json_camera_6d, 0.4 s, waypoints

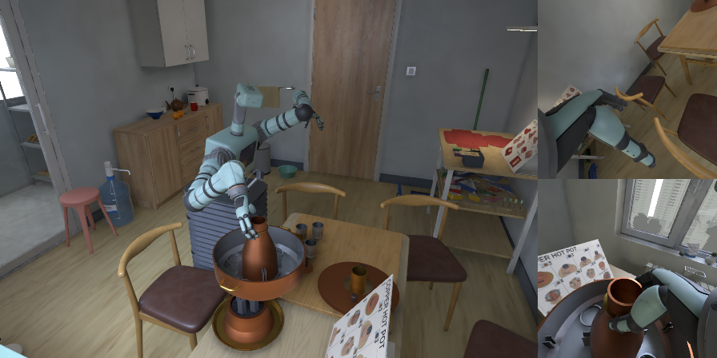R -32 155 1006, 56 80 21, -27 41 -87, 48, tips 12 8 105, 16 67 105, 2 70 105. L 269 -310 1998, 1 91 42, -88 -19 43, 81, tips 13 10 103, 18 -89 104, 3 -90 105. Base. Camera 1658, -1 -91 -42
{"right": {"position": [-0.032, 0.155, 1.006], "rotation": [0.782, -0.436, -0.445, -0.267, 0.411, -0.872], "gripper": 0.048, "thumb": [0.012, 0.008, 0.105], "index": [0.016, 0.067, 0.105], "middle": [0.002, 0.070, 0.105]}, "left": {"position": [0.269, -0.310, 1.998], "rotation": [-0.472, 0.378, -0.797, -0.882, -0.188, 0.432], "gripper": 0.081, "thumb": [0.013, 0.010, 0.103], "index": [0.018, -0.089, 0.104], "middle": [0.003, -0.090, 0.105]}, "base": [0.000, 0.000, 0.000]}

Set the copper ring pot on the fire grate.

{"right": {"position": [-0.069, 0.189, 0.992], "rotation": [0.765, -0.413, -0.494, -0.335, 0.400, -0.853], "gripper": 0.033, "thumb": [0.017, 0.051, 0.090], "index": [0.017, 0.040, 0.098], "middle": [0.003, 0.052, 0.101]}, "left": {"position": [0.269, -0.310, 1.999], "rotation": [-0.471, 0.377, -0.797, -0.882, -0.187, 0.433], "gripper": 0.081, "thumb": [0.013, 0.010, 0.103], "index": [0.018, -0.089, 0.104], "middle": [0.003, -0.090, 0.105]}, "base": [0.000, 0.000, 0.000]}
